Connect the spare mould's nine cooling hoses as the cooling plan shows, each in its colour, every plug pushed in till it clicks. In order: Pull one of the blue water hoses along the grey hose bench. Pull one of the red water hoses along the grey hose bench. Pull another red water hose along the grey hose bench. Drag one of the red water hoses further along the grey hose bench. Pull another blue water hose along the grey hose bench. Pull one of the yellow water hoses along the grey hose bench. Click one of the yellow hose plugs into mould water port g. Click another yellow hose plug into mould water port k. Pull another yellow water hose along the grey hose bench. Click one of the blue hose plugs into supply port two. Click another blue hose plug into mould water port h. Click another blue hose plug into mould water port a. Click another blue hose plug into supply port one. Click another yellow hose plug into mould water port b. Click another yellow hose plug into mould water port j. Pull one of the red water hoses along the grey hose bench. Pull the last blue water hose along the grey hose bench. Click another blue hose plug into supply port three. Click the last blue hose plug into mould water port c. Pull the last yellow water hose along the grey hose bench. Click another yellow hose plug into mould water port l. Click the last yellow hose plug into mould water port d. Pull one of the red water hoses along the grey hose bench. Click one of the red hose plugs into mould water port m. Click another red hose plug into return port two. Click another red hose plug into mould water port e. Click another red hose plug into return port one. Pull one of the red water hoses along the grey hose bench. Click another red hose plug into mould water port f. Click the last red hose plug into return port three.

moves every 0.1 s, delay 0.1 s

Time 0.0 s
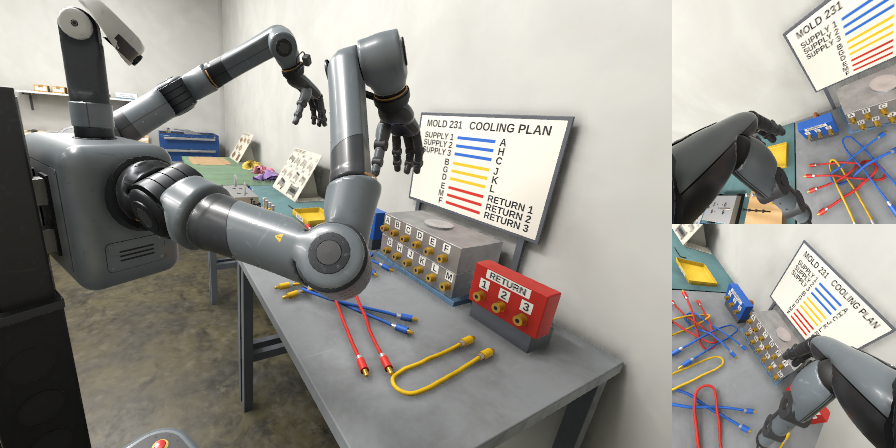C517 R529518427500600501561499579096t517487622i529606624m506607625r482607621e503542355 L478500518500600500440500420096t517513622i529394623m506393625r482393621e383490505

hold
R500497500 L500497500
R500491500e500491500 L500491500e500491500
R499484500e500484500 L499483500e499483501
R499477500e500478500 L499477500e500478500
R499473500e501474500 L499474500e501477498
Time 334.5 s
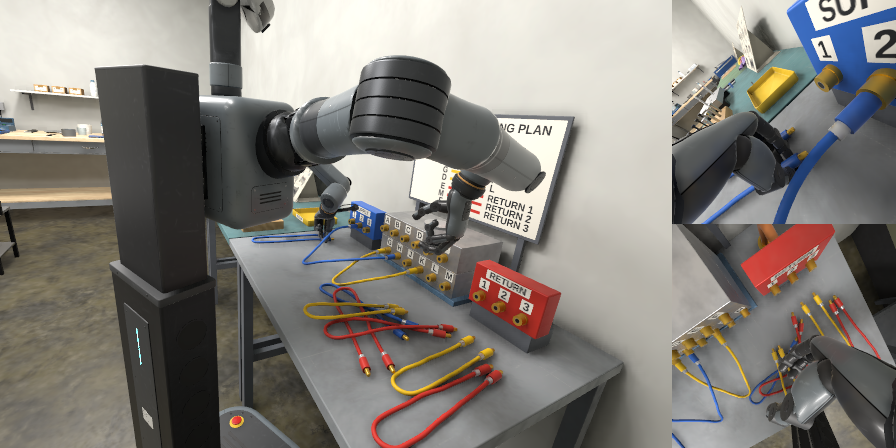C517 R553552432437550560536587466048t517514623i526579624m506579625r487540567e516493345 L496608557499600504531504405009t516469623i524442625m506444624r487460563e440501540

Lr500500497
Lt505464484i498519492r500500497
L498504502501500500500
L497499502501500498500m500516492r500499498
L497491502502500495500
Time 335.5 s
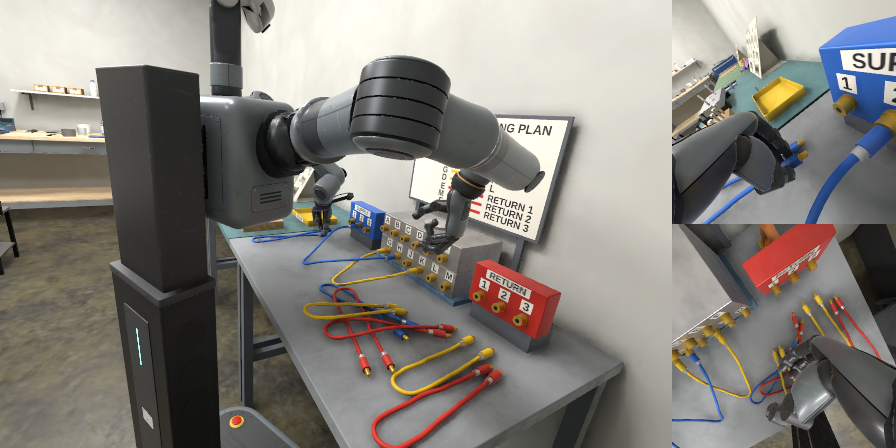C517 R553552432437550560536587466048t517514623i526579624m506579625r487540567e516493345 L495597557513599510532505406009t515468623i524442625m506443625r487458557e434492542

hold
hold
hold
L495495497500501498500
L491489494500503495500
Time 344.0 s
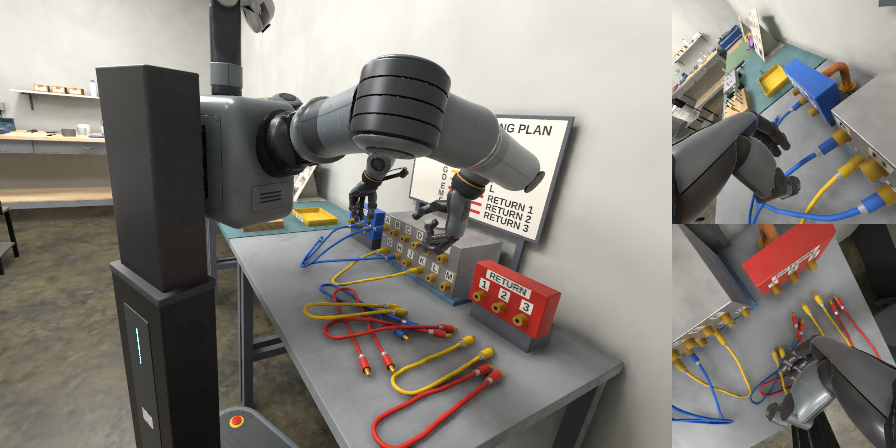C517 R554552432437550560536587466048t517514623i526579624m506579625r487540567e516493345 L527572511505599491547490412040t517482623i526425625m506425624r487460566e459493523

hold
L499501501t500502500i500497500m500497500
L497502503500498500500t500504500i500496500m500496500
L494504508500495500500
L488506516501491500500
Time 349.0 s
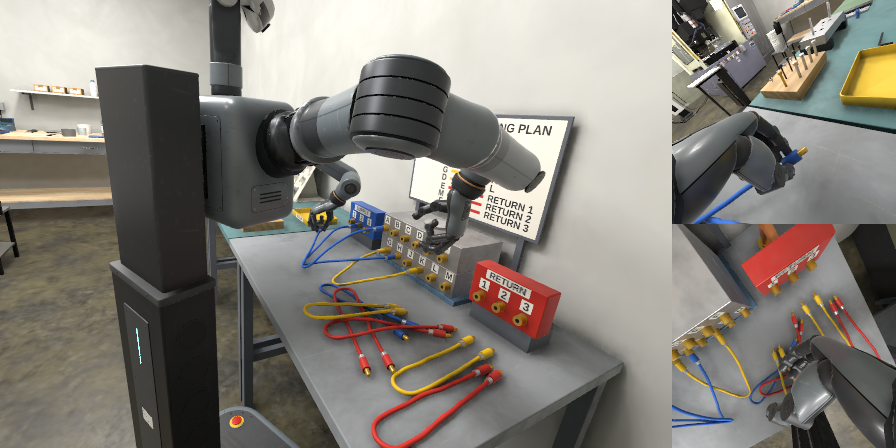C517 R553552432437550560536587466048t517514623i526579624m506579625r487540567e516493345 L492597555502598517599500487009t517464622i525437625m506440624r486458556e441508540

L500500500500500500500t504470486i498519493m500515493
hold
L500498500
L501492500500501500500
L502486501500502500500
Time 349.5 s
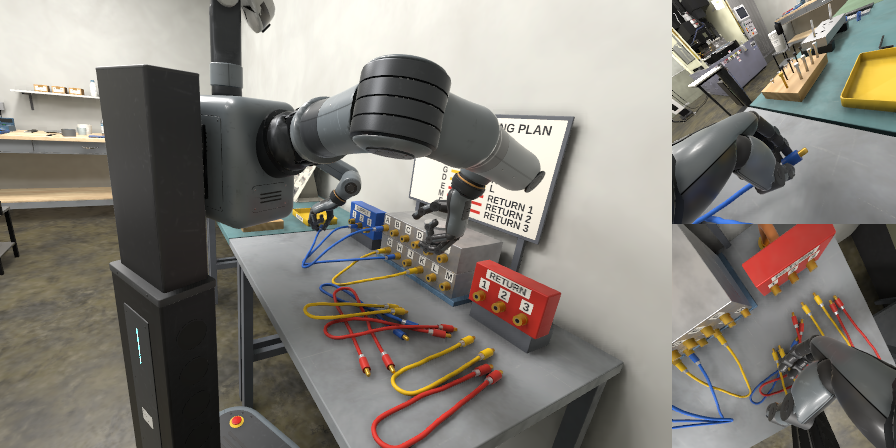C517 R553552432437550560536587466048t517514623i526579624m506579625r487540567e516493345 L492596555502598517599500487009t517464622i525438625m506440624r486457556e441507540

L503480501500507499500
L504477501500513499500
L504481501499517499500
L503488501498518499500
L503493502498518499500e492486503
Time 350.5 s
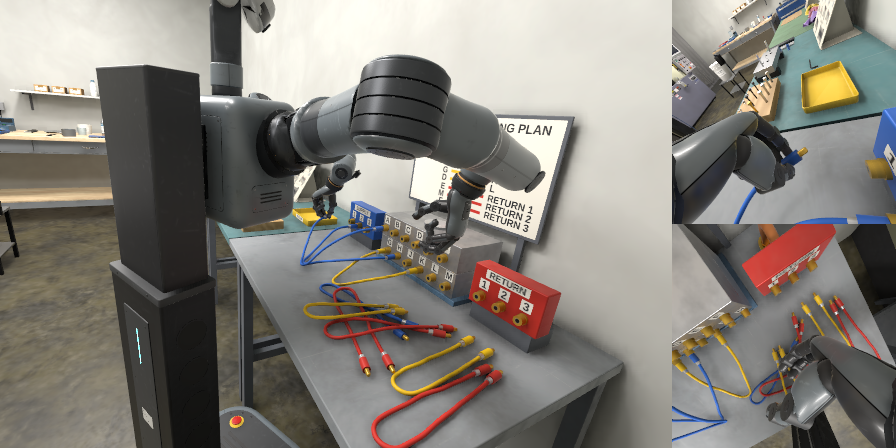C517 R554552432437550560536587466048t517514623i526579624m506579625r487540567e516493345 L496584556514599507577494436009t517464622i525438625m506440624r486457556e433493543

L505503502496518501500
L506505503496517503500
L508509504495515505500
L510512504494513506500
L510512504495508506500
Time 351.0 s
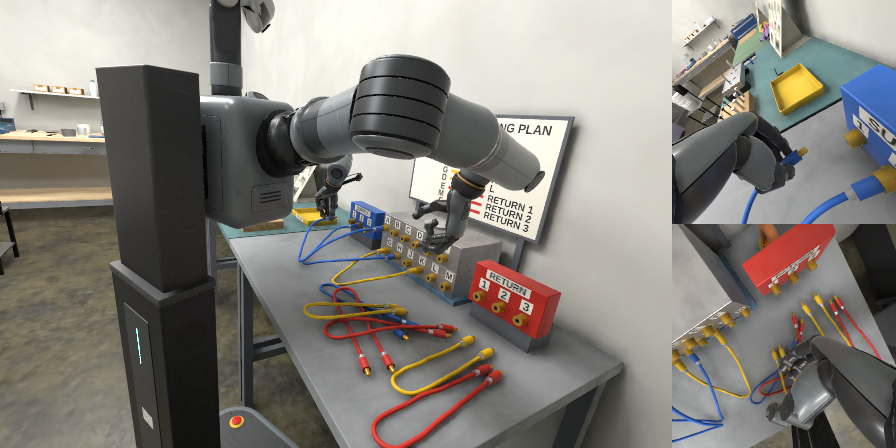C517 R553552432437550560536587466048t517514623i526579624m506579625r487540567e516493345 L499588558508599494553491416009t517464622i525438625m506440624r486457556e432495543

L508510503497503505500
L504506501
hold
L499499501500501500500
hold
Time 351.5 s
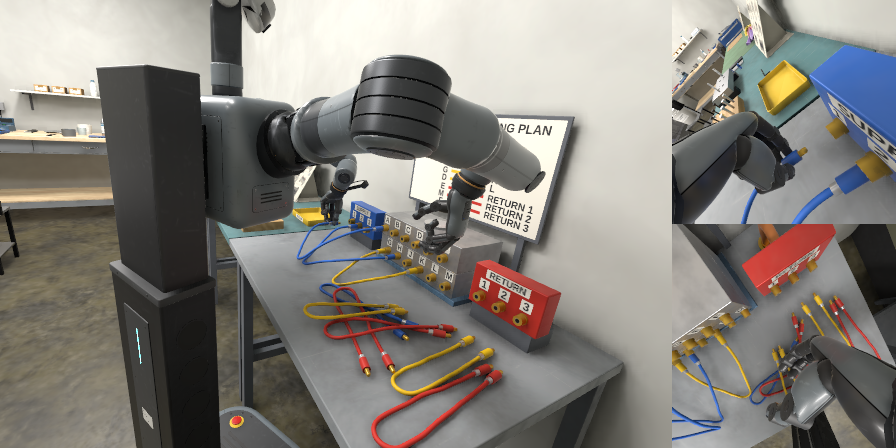C517 R554552432437550560536587466048t517514623i526579624m506579625r487540567e516493345 L502591559502599489550490414009t517464622i525438625m506440624r486457556e436498542

L500500500
hold
hold
hold
hold
L506499503500500499500
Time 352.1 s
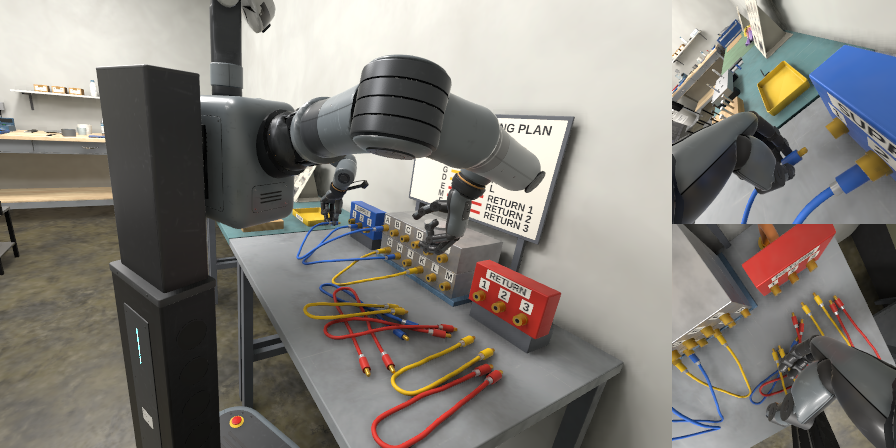C517 R554552432437550560536587466048t517514623i526579624m506579625r487540567e516493345 L502591559502599489549490414009t517464622i525438625m506440624r486457556e436498542

L512499506501501498500
L515500506501501498500
L515500506501501498500
L511500505
L507500504
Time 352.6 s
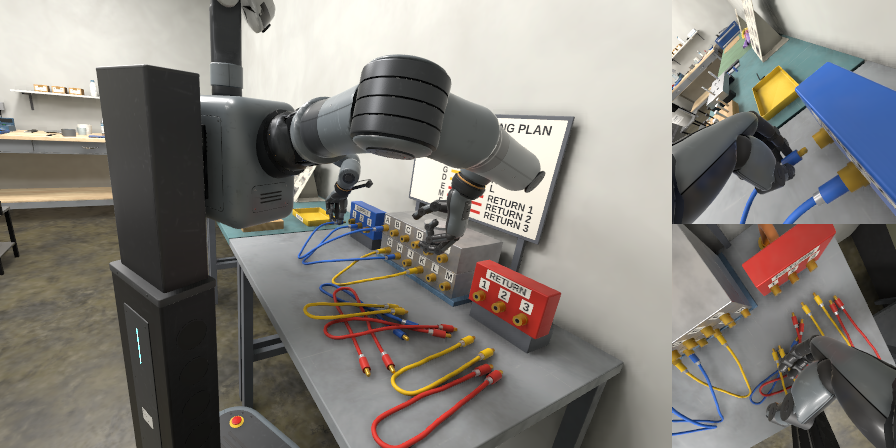C517 R554552432437550560536587466048t517514623i526579624m506579625r487540567e516493345 L509591562505599491548490413009t517464622i525438625m506440624r486457556e440500540

L505500503
L505500502
L504499502
L504499502
hold
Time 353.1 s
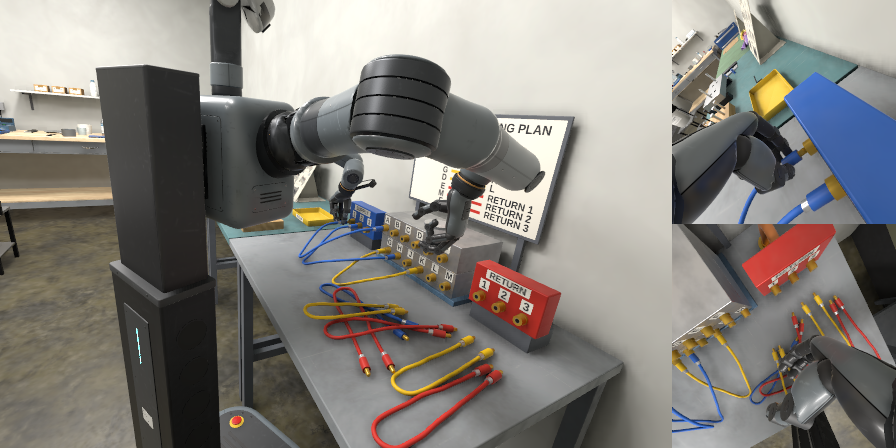C517 R554552432437550560536587466048t517514623i526579624m506579625r487540567e516493345 L511591564505599491548490413009t517464622i525438625m506440624r486457556e442502539

hold
hold
L501500501
L502500501
L504500502499499500500
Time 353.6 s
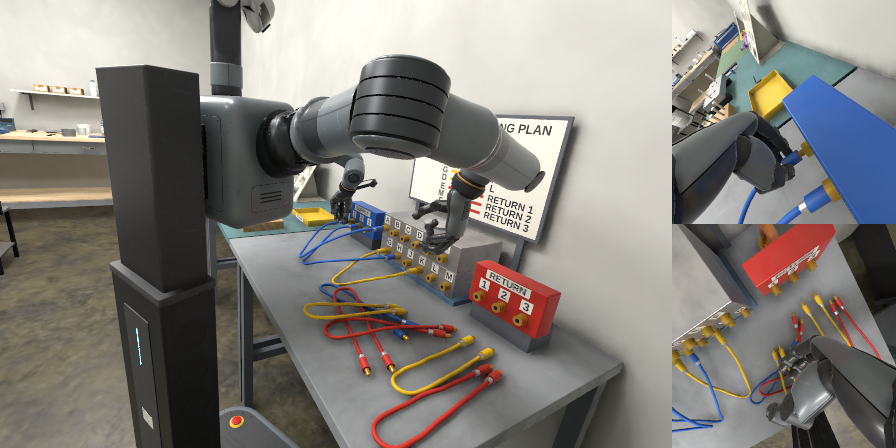C517 R553552432437550560536587466048t517514623i526579624m506579625r487540567e516493345 L512591564505599491548490413009t517465622i525438625m506440624r486457556e442502539

L506500503498499499500
L507500503498500499500
L507500503498500499500
L508499502498500498500
L508499502498501498500
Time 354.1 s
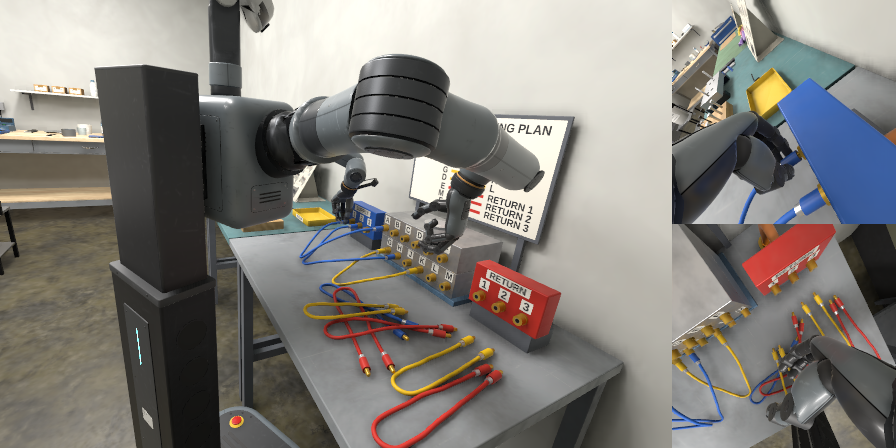C517 R553552432437550560536587466048t517514623i526579624m506579625r487540567e516493345 L514591565506599487549486414009t516464622i525438625m506440624r486457556e443503538

L509500502498501498500
R502501500 L509500501498501498500
L508500502498501498500
L506500503498500498500
L505500503498500498500
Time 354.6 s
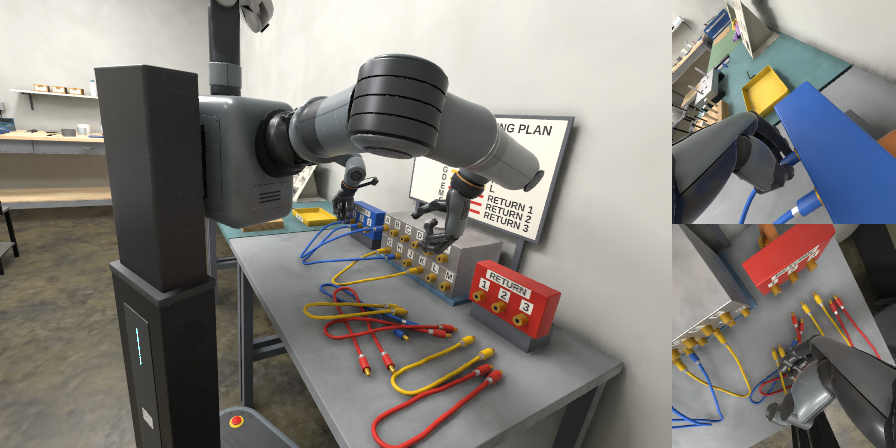C517 R553552432437550560536587466048t517514623i526579624m506579625r487540567e516493345 L514591565509598483548481414009t516464622i525438625m506440624r486457556e442504539

L505500504498501498500t505469486m500516493
L506500505498501498500
L506500505498500498500
R502501502 L506500504498500498500t506467485i498519493m500516492
L507500502
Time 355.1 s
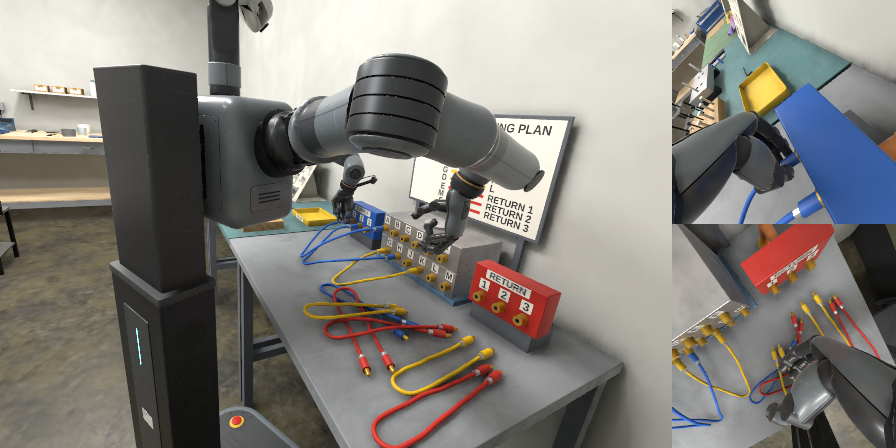C517 R553552432437550560536587466048t517514623i526579624m506579625r487540567e516493345 L514591566511597479548477415009t515465623i525439625m506441624r486457556e441505540

L504500501499501499500
L501500500
L500500499
L498500499
hold
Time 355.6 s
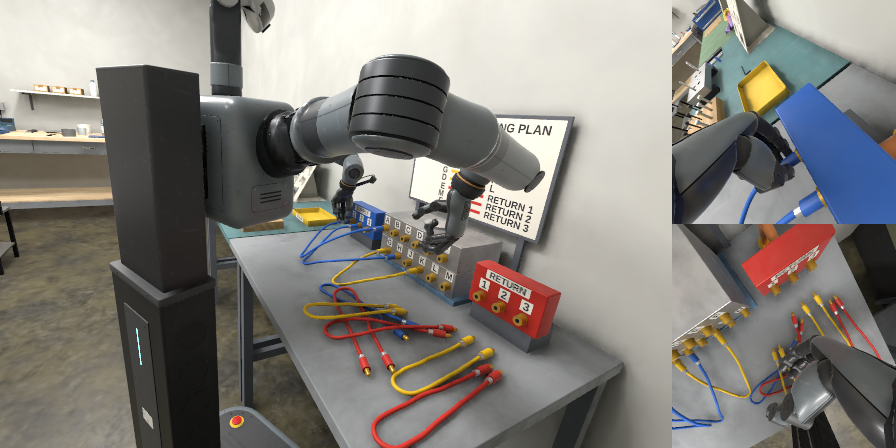C517 R553552432437550560536587466048t517514623i526579624m506579625r487540567e516493345 L514591566511597479547476415009t516465623i525439625m506441624r486457556e439504541

R500500500 L499500499500500500500
R500500501
hold
hold
L499500500t503478491i499512495m500509495r500501503
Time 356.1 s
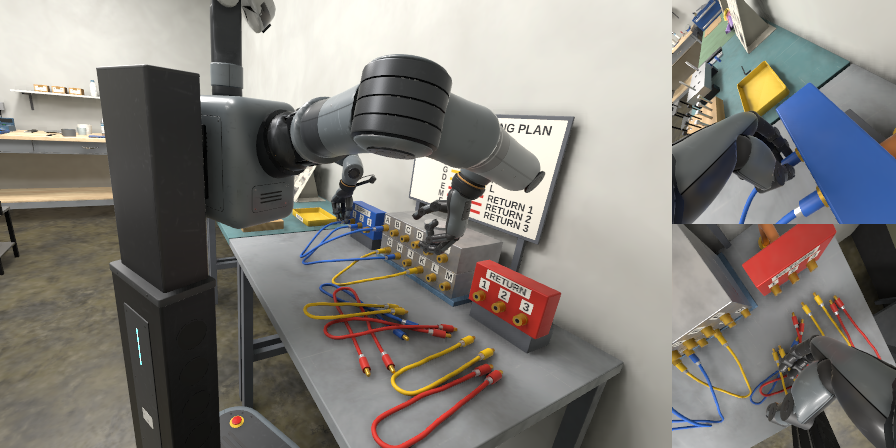C517 R554552432437550560536587466048t517514623i526579624m506579625r487540567e516493345 L514591565512597479547476415009t516465623i525439625m506441624r486457556e439504541

L500500500t501499499i500497499m500495499r500503506
Lt500515501i501488500m500486500r500501507
R499500499 L500499500t500517501i501486500m500484501r500502507
L499495500501500500500t500517500m500488501r500501505
L498490498502500501500t500507500i500496500m500496500
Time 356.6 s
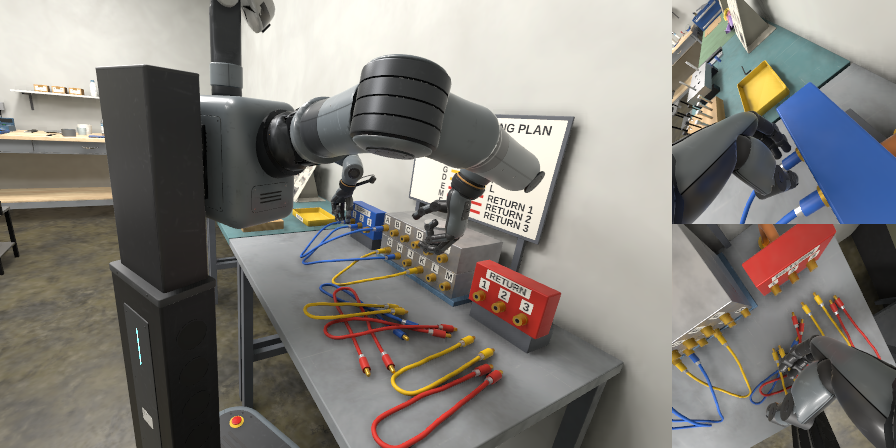C517 R553552432437550560536587466048t517514623i526579624m506579625r487540567e516493345 L514590565511597479547476415038t517480624i526426625m506425625r487460565e439503541

L492486495504500502500t500501500
L485485492505501502500
L479488488506501503500
R500499500 L475492487506500503500
L480495490504500502500
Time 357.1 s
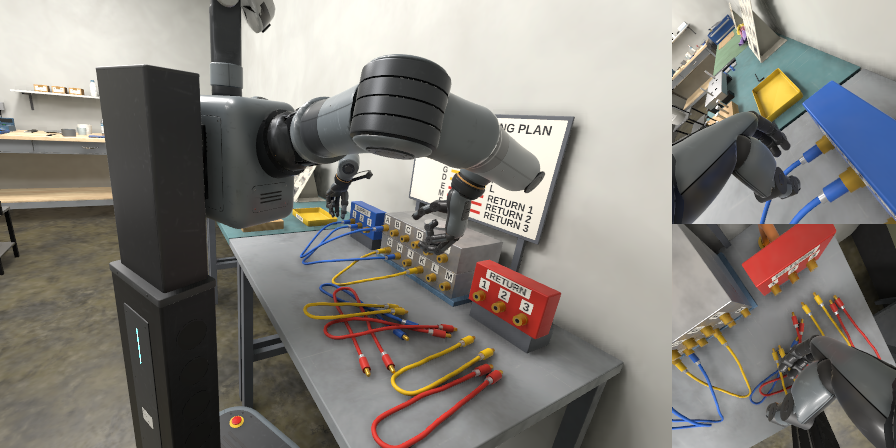C517 R553552432437550560536587466048t517514623i526579624m506579625r487540567e516493345 L505584560507599489547487413040t517482624i526425625m506425624r487460566e433495543

L487497493502500502500
L494499496
hold
hold
hold
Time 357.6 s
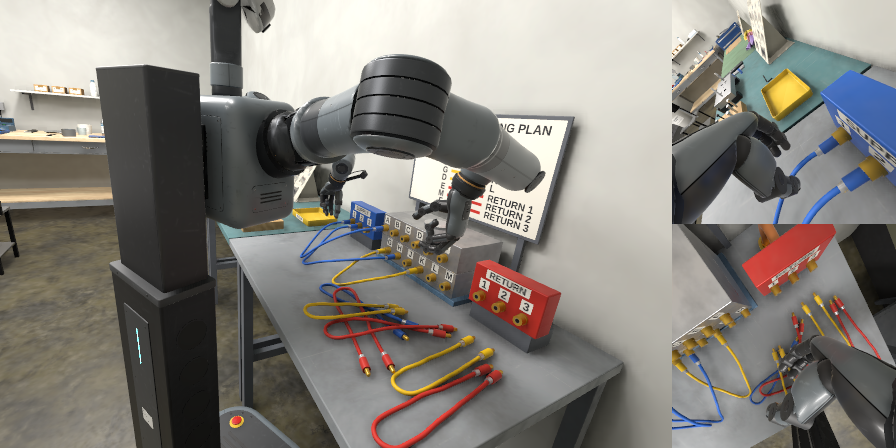C517 R554552432437550560536587466048t517514623i526579624m506579625r487540567e516493345 L502583558505599491547489413040t517482624i526425625m506425624r487460566e432493543

L500493498t500504500i500496500m500496500
L501485494501500500500
L505481480502499501500
L508481464502498501500
L510485454502496502500
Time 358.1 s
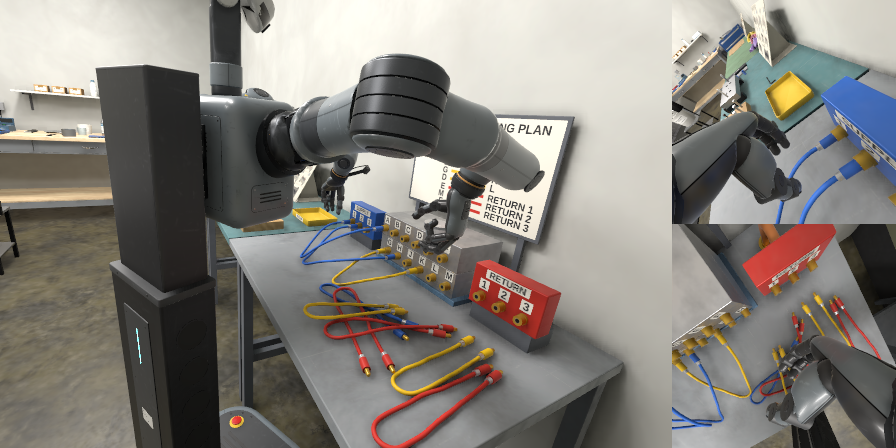C517 R553552432437550560536587466048t517514623i526579624m506579625r487540567e516493345 L504576550505600493549491413047t517485624i526421625m506421624r487460566e434489541

L511489450502496502500
L510491451503496502500
L509490455503496502500
L507491467502497501500
L504494480500498501500
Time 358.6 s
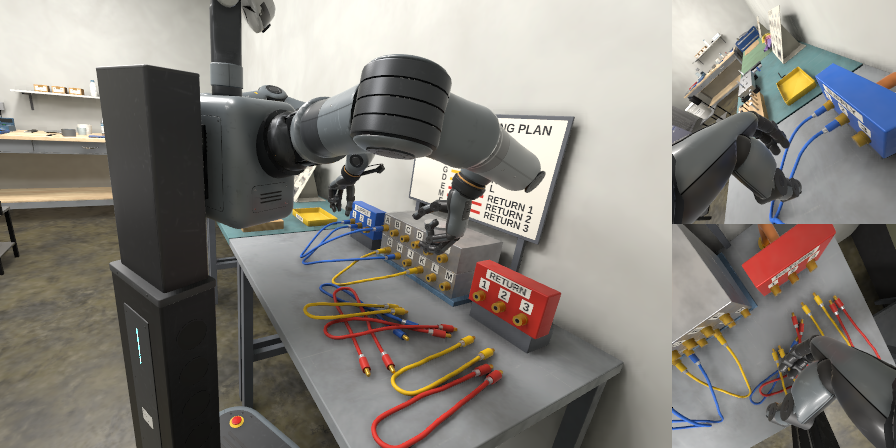C517 R554552432437550560536587466048t517514623i526579624m506579625r487540567e516493345 L510570526502600498555497417048t517485624i526421625m506421624r487460566e447488533

L501497491
L500499498500500500500
hold
hold
B500500499
B500500492
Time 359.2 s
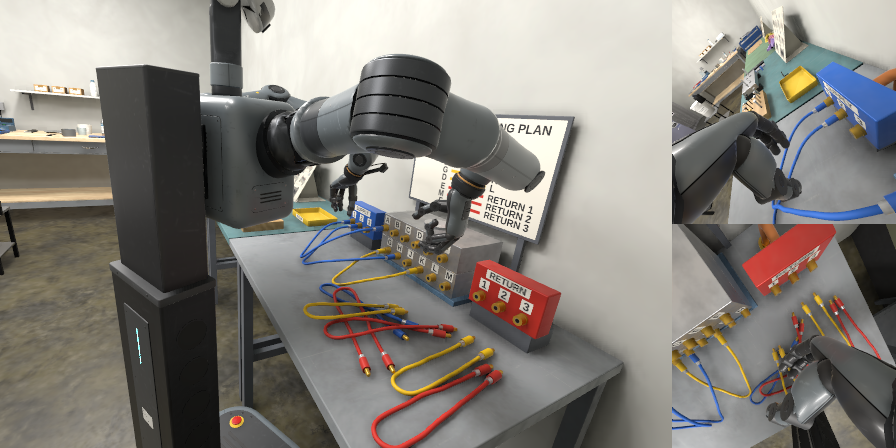C517 R554552432437550560536587466048t517514623i526579624m506579625r487540567e516493345 L511569524501600498556498417048t517485624i526421625m506421624r487460566e449487532

L500500500 B500500479
R499500499 L501500499 B500500464
B500500450
B500500440
R500500498 B500500433
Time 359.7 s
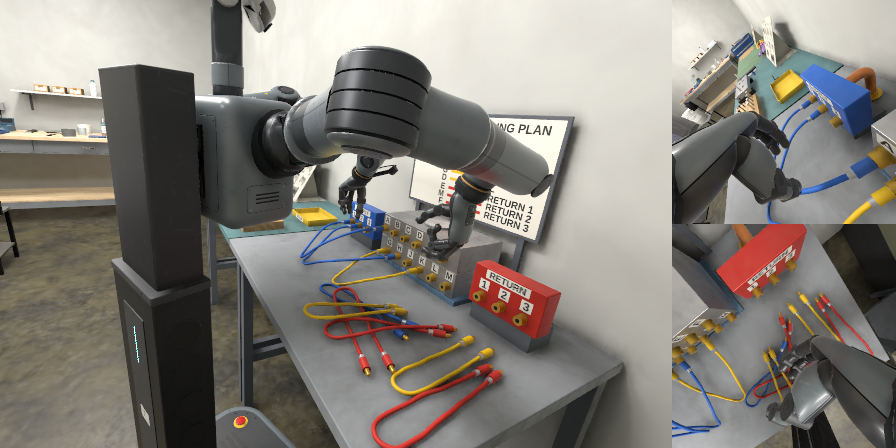C517 R553552418445550567532587462048t517514623i526579624m506579625r487540567e503493334 L522569514501600498546497411048t517485624i526421625m506421624r487460566e464488529

L500500499 B500500430
B500500429
B500500430
B500500435
B500500443
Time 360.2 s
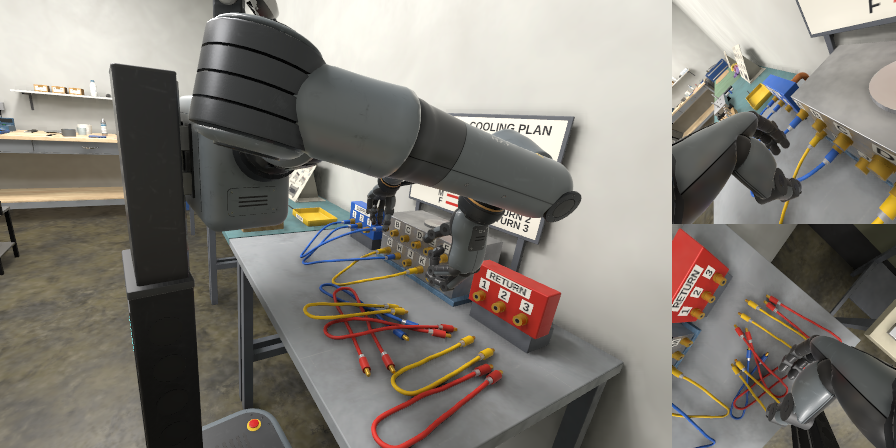C517 R547552386464550579520587455048t517514623i526579624m506579625r487540567e476493319 L542569487500600498521498402048t517485624i526421625m506421624r487460566e490488517

B500500454
L500500502 B500500467
B500500481
R501500502 L500500502
L499500502
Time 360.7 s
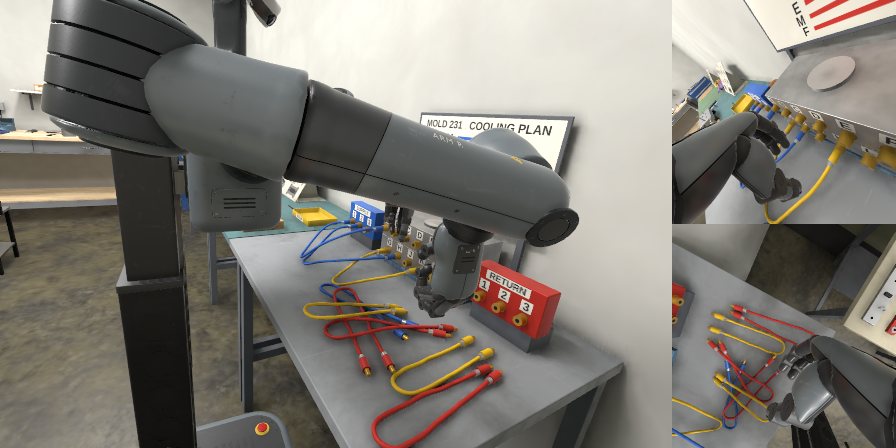C517 R540552371475550583514587453048t517514623i526579624m506579625r487540567e464493315 L549569472500600498507498400048t517485624i526421625m506421624r487460566e500488510

hold
hold
hold
hold
hold
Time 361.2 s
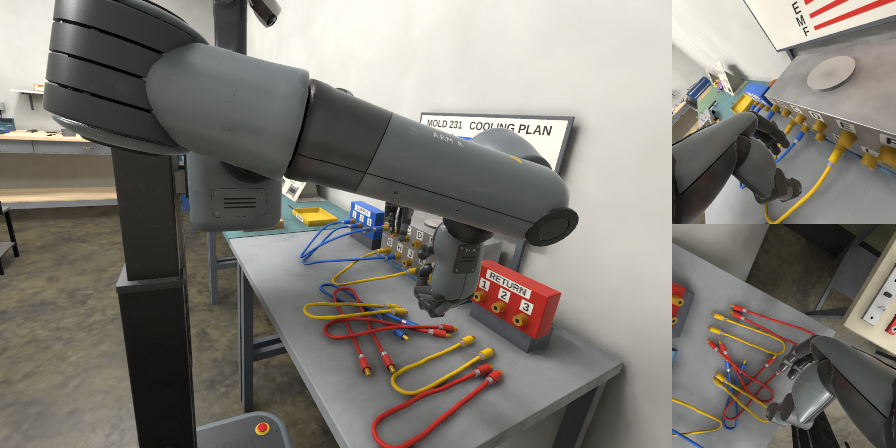C517 R540552372475550583514587452048t517514623i526579624m506579625r487540567e464493315 L549569472500600498508498400048t517485624i526421625m506421624r487460566e499488511

L498504495
Re501494501 L496508489501499500500
R500499500 L493514478501498500500
Re501494501 L490519468502497500500
R501499500 L488520462502497500500
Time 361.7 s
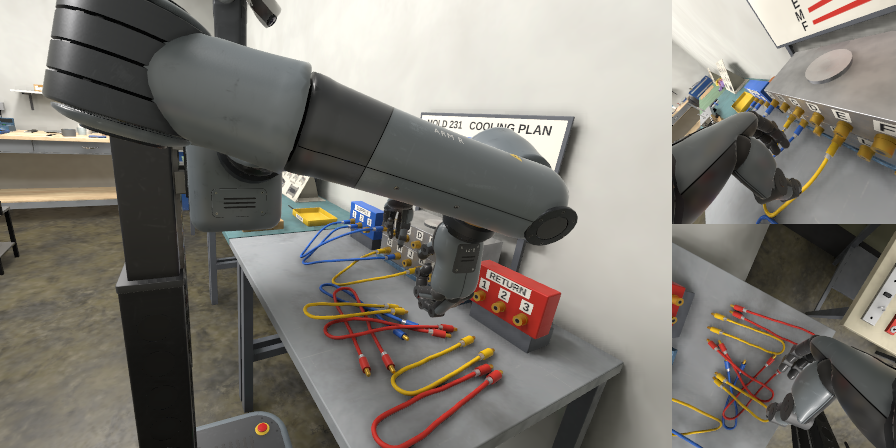C517 R540552372475550583514587452048t517514623i526579624m506579625r487540567e465491315 L547574465500600499510499400048t517485624i526421625m506421624r487460566e503492503

R500499500 L487520459502498500500
R500498500 L486521458502498500500
L486523460502497500500
R500499500 L489528468501497500500
R500499501 L493531477501497500500e498533475
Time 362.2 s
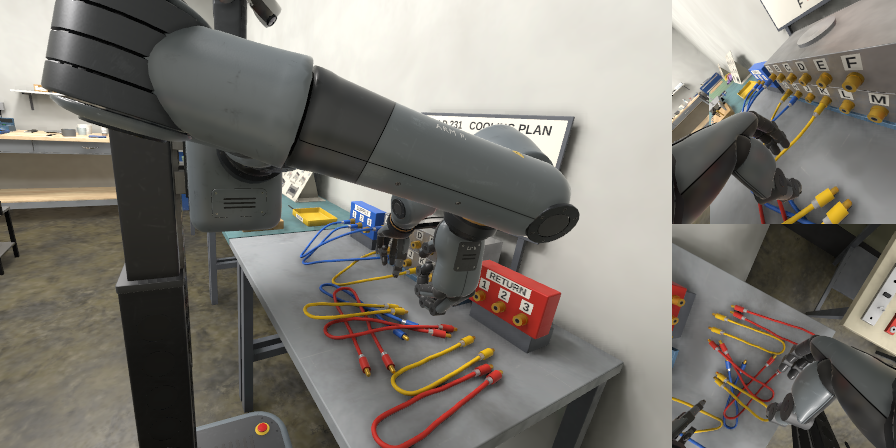C517 R541551372475550583514587452048t517514623i526579624m506579625r487540567e465490315 L541586443499600503515503401048t517485624i526421625m506421624r487460566e506504483

R500498501 L496526487501498500500e497530486
L498518496501499499500e497519495
L499509500500499499500e499510499
hold
hold
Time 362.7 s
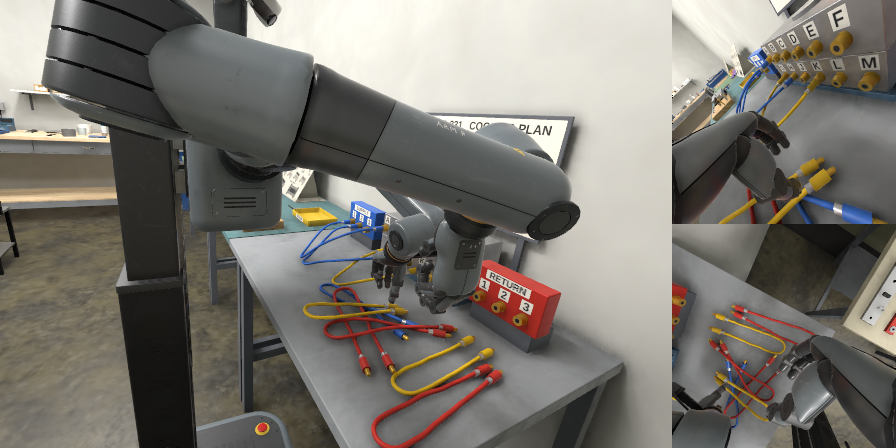C517 R541551372475550583514587452048t517514623i526579624m506579625r487540567e465490315 L540597438499600505518505402048t517485624i526421625m506421624r487460566e505514479

hold
L503506503500501500500t500496500i500503500m500503500e499507503
L506513507500502500500t500493500i499509500m500508500e499514503
L505517506i499511500m500511500e498515501
L504518505500501500500t500495500i499506500m500505500e497515500
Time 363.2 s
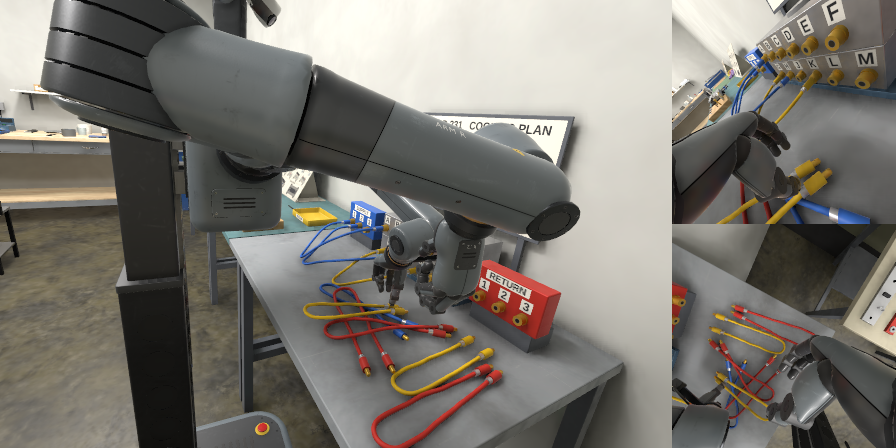C517 R541551372475550583514587452048t517514623i526579624m506579625r487540567e465490315 L541601440499600505517505402035t517480624i526429625m506428625r487460566e504518479

L501515504t500496500i500504500m500504500e497514502
L500512503t500496500m500502500e498512501
L500511502t500495499i500504499m500503499e498511500
L500511501t501493498i500504499m500505499r500499498e497510499
Lt500499500i500499500m500501500r500500501
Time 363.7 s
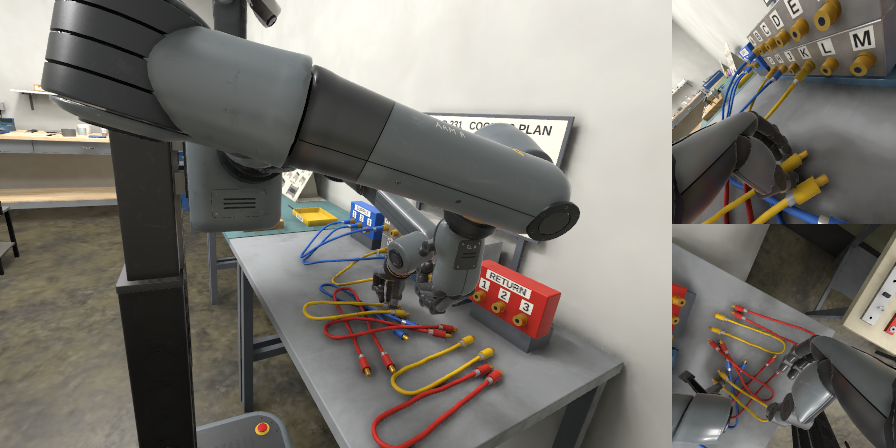C517 R540551372475550583514587453048t517514623i526579624m506579625r487540567e465490315 L542608441499600505516505401023t517474623i525435624m506433624r487460566e503525480

Lm500499501r500500501
L500505502
hold
Li500501500m500501500
Lt500496501i500505500m500505500
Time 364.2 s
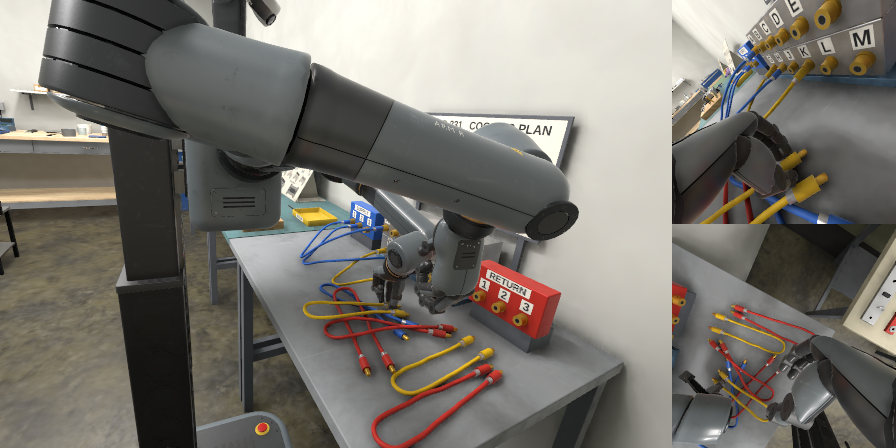C517 R540551372475550583514587453048t517514623i526579624m506579625r487540567e465490315 L542608441500600504516504401024t517473623i525432625m506433625r487460567e503525480

hold
Lt500496500i500505500m500505500
Lt500494500i500505500m500506500
Lt500494500i500505500
Lt500499500i500501500m500506500
